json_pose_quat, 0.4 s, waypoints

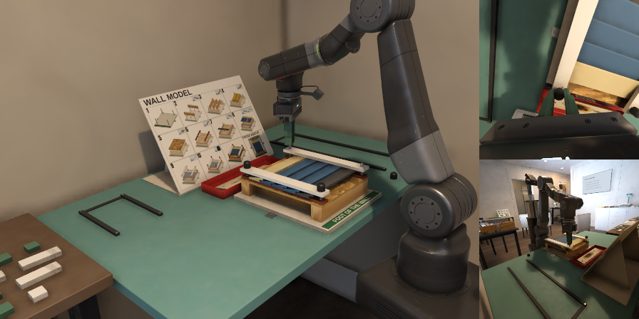R 557 13 105, 0 0 -100, -59 80 0, 18. Base. Camera -444 788 534, 80 -48 -36, -53 -85 -5
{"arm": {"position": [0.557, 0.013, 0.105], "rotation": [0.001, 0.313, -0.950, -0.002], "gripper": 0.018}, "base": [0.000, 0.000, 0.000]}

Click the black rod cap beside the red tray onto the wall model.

{"arm": {"position": [0.556, 0.013, 0.100], "gripper": 0.000}, "base": [0.000, 0.000, 0.001]}
